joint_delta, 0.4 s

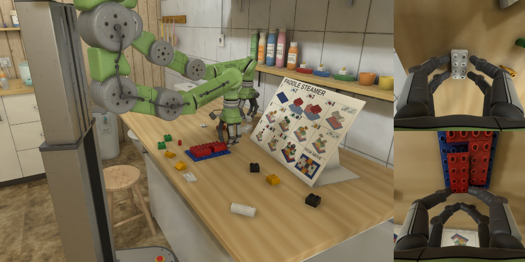R joints -34 -1 58 45 133 129 59, 465 58 893, -1 -1 -100, -32 95 -1, 25, tips 18 -19 146, 18 21 145, -18 6 146, -18 -3 146. L joints 21 49 1 43 142 115 140, 632 406 889, 0 0 -100, -94 -33 0, 36, tips 19 26 147, 18 -26 146, -18 -27 147, -18 25 147. Torso joints 760. Base. Camera 221 -983 1360, 10 93 -36, 99 -11 -2

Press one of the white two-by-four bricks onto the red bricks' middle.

R499502494501504495505487t500503499i500494499m500495497r500506497 L501507489489511481510478t499494500i500505500m500506500r500493500 B500500500
